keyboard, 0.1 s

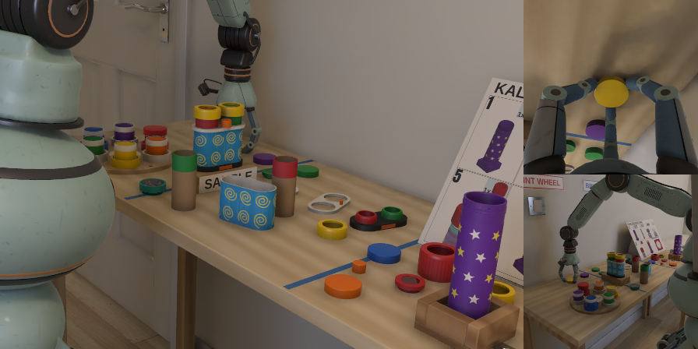R -39 436 1588, 0 100 1, 87 0 49, 49, tips 0 -31 147, 29 17 147, -29 17 147. Base. Camera 451, 2 30 95, 100 -6 0

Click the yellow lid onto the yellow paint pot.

> r1 x19 thumb 0 11 -8 index -13 -7 -11 middle 13 -7 -11
